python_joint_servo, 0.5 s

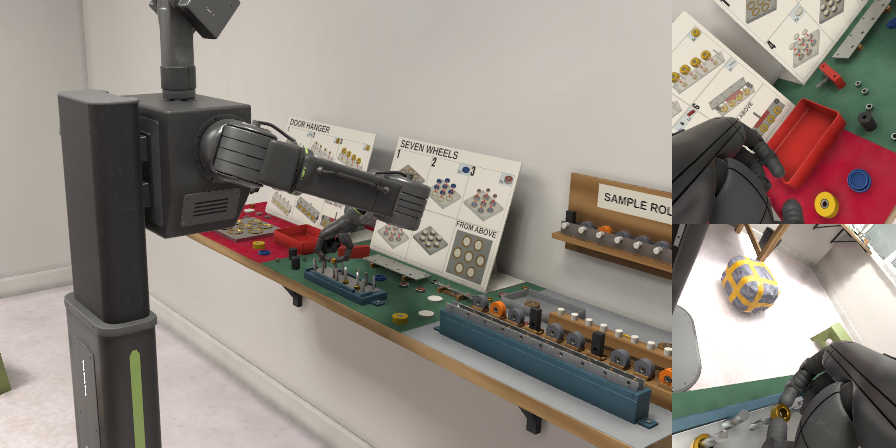R joints 69 21 -87 85 106 -69 -74, 429 27 57, 1 1 -100, -64 77 0, 5, tips 15 26 90, 16 49 91, 5 37 56, -8 34 50, -18 33 46. L joints 105 102 -114 126 76 -48 10, 404 379 150, 0 -1 -100, -95 30 0, 12, tips 14 -22 91, 14 -56 91, 6 -37 62, -8 -34 56, -19 -34 49. Torso joints 720. Base. Camera -625 -1411 640, 57 78 -27, 81 -59 1
right.servo_j([1.210, 0.362, -1.526, 1.482, 1.854, -1.207, -1.289])
right.gripper.move(0.005)
right.move_thumb(0.015, 0.026, 0.090)
right.move_index(0.016, 0.049, 0.091)
right.move_middle(0.005, 0.037, 0.056)
right.move_ring(-0.008, 0.034, 0.050)
right.move_little(-0.018, 0.033, 0.046)
left.servo_j([1.840, 1.773, -1.991, 2.192, 1.332, -0.833, 0.178])
left.gripper.move(0.012)
left.move_thumb(0.014, -0.022, 0.091)
left.move_index(0.014, -0.056, 0.091)
left.move_middle(0.006, -0.037, 0.062)
left.move_ring(-0.008, -0.034, 0.056)
left.move_little(-0.019, -0.034, 0.049)
torso.move(0.720)
base.move(0.000, 0.000, 0.000)

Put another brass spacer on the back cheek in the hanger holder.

right.servo_j([1.169, 0.346, -1.559, 1.426, 1.843, -1.167, -1.348])
right.gripper.move(0.000)
right.move_thumb(0.015, 0.029, 0.089)
right.move_index(0.016, 0.046, 0.090)
left.servo_j([1.838, 1.772, -1.993, 2.191, 1.330, -0.830, 0.179])
left.gripper.move(0.013)
left.move_little(-0.018, -0.034, 0.049)
torso.move(0.721)
